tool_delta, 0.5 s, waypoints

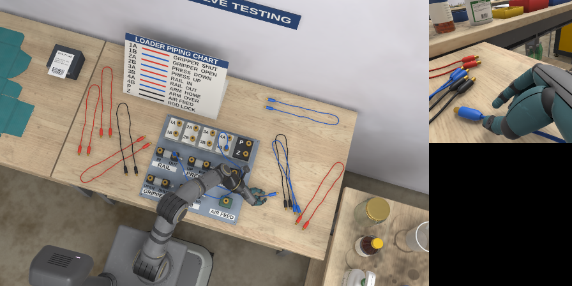R 229 1942 363, 76 63 17, 23 0 -97, 6, tips 12 26 104, 13 52 105, 5 37 62. Base. Camera 1957, 2 96 29, 100 -2 0

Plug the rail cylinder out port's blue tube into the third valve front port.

R495499518499500501498t500502500i500498500m500500500 B500500500
